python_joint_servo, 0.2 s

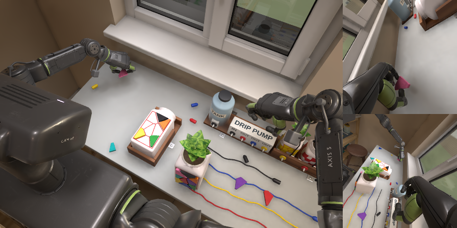R joints 133 74 -121 96 -49 76 128, 423 -337 365, 0 1 -100, 33 94 1, 17, tips 17 24 107, 17 70 108, 6 44 74, -10 40 66, -21 39 59. L joints 55 44 -65 65 90 -46 -58, 601 282 58, 20 12 -97, -49 87 1, 15, tips 17 -25 106, 17 -67 107, 6 -43 69, -10 -41 61, -21 -40 55. Torso joints 447. Base. Camera -13 -288 1032, 45 24 -86, 46 -89 0
right.servo_j([2.325, 1.297, -2.113, 1.676, -0.855, 1.325, 2.232])
right.gripper.move(0.017)
right.move_thumb(0.017, 0.024, 0.107)
right.move_index(0.017, 0.070, 0.108)
right.move_middle(0.006, 0.044, 0.074)
right.move_ring(-0.010, 0.040, 0.066)
right.move_little(-0.021, 0.039, 0.059)
left.servo_j([0.966, 0.768, -1.141, 1.136, 1.573, -0.795, -1.019])
left.gripper.move(0.015)
left.move_thumb(0.017, -0.025, 0.106)
left.move_index(0.017, -0.067, 0.107)
left.move_middle(0.006, -0.043, 0.069)
left.move_ring(-0.010, -0.041, 0.061)
left.move_little(-0.021, -0.040, 0.055)
torso.move(0.447)
base.move(0.000, 0.000, 0.000)

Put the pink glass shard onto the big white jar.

right.servo_j([2.324, 1.297, -2.113, 1.674, -0.855, 1.325, 2.231])
right.gripper.move(0.018)
left.servo_j([1.024, 0.789, -1.119, 1.224, 1.640, -0.969, -1.172])
left.gripper.move(0.013)
left.move_thumb(0.017, -0.026, 0.105)
left.move_index(0.017, -0.064, 0.106)
